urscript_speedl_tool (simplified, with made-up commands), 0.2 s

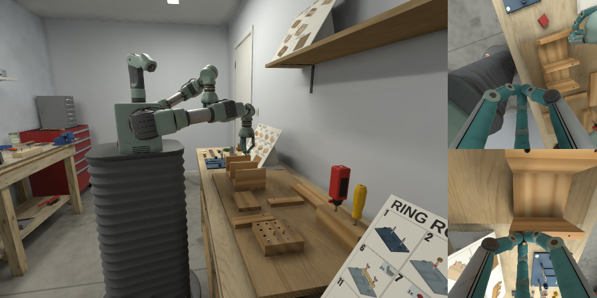R 133 308 1264, 0 100 0, -94 0 33, 5, tips 0 -8 146, 11 5 147, -10 6 146. L -73 111 1177, 1 100 0, 93 -1 38, 0, tips 0 7 147, 6 -6 147, -7 -5 147. Base. Camera 462, 0 22 97, 100 1 0

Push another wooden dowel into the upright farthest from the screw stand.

right: speedl(in_tool([0.000, -0.003, 0.001, 0.00, 0.00, 0.00]), a=5)
right: rq_move(251)
right: set_thumb([0.000, -0.007, 0.000])
right: set_index([0.008, 0.007, 0.002])
right: set_middle([-0.006, 0.004, -0.002])
left: speedl(in_tool([0.000, 0.000, 0.000, 0.00, 0.00, 0.00]), a=5)
left: rq_move(255)
left: set_thumb([0.000, 0.000, 0.000])
left: set_index([0.000, 0.000, 0.000])
left: set_middle([0.000, 0.000, 0.000])
set_base([0.000, 0.000, 0.00])
